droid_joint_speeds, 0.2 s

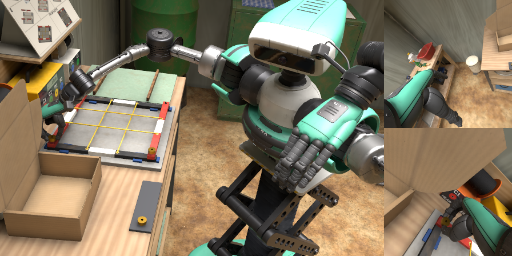R joints 111 68 -109 87 62 -64 64, 602 -456 922, 0 0 -100, 81 -59 0, 16, tips 14 31 124, 24 63 126, 6 62 125, -10 41 58, -22 41 52. L joints 116 66 -47 103 88 -115 34, 412 323 1268, 0 0 -100, -100 0 0, 96, tips 15 12 123, 21 -106 124, 4 -106 125, -13 -107 122, -28 -104 102. Torso joints 218. Base. Camera 933 633 1701, -53 -64 -55, -80 59 9

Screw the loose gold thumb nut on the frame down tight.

[-0.11, -0.57, 0.03, -0.39, -0.16, -1.06, 1.68, 0.98, 0.001, -0.006, 0.003, 0.000, 0.000, 0.000, 0.000, 0.005, 0.003, 0.000, 0.000, 0.000, 0.001, 0.003, -0.005, 0.00, 0.00, 0.00, 0.01, 0.00, 0.00, 0.01, 0.00, 0.000, 0.000, 0.000, 0.000, 0.000, 0.000, 0.000, 0.000, 0.000, 0.000, 0.000, 0.000, 0.000, 0.000, 0.000, 0.003, 0.000, 0.000, 0.00]
